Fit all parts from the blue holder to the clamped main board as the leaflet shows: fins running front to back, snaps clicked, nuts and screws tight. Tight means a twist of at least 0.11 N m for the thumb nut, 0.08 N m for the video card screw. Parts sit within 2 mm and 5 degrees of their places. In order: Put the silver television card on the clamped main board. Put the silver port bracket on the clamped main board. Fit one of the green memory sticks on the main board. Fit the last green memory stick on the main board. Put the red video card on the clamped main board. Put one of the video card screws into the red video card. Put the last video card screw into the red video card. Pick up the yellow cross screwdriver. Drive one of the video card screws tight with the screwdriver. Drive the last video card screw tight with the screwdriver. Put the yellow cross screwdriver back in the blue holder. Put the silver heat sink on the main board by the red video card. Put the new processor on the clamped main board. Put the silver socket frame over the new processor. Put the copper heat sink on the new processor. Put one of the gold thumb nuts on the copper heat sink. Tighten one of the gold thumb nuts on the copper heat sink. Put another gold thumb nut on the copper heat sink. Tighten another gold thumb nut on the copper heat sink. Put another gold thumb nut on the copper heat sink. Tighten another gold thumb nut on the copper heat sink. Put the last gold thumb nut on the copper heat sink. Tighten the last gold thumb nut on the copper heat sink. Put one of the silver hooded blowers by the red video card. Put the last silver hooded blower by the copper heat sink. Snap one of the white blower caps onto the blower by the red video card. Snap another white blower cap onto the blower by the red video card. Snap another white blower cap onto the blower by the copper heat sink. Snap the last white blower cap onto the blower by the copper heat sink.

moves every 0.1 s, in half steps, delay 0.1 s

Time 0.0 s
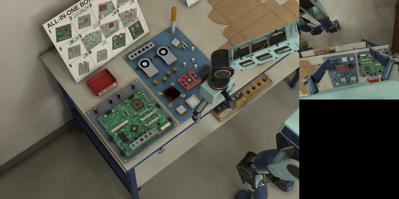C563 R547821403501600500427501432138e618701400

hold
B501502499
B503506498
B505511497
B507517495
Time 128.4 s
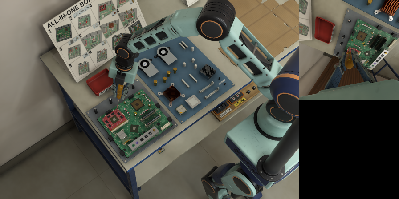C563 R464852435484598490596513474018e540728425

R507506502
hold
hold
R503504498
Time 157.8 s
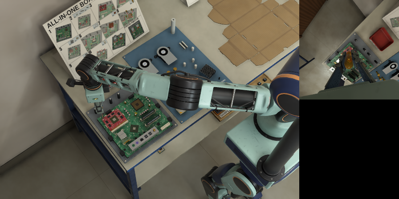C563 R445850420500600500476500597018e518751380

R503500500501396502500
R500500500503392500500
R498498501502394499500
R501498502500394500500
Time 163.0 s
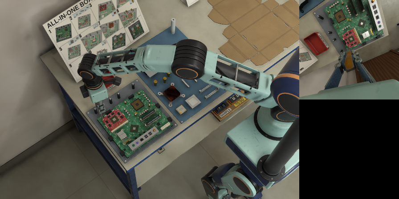C563 R446851421500600500537500407018e522743402

R499508498500554500500
R500508497501554502500
R502508499500554503500
R500508500498552501500
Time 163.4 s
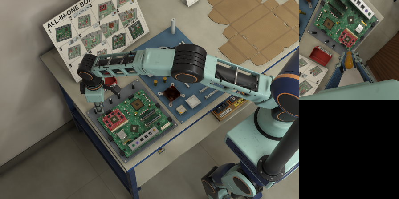C563 R446851421500600500496500400018e521744399

R497508500499552498500
R499508498500554500500
R500508497501554502500
R499508498500554500500
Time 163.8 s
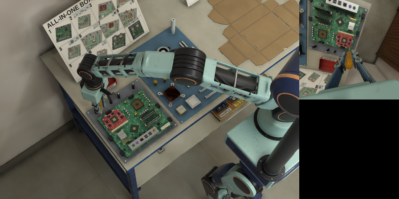C563 R446851421500600500458500409018e521744396

R499508498500554500500
R500508500498552501500e497506480
R500508500498550501500e497506480
R499508498500538500500e499504488
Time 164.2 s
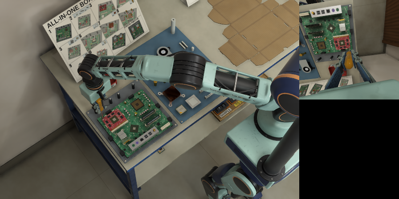C563 R446851421500600499426499433018e520745393

R498508497502526499500
R500508500500520500500
R500508500498518501500
R499508498500518500500
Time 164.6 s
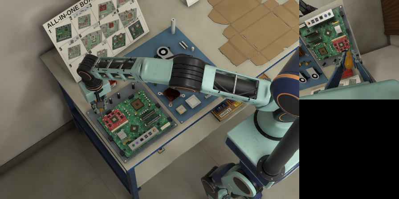C563 R446851420500600500414500449018e520746391

R499508498500520500500
R499508498500532500500
R500508500498546501500
R499508498500554500500
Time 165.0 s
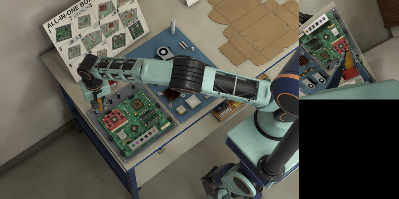C563 R446851420500600500405500468018e520746390

R499508498500554500500
R499508498500552500500
R499508498500554500500
R499508498500554500500
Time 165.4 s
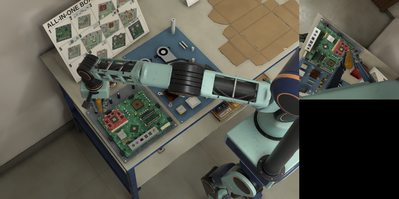C563 R446851420500600500400500507018e519747388

R499508498500554500500
R499508498500554500500
R499508498500552500500
R502508499500554503500e497506482
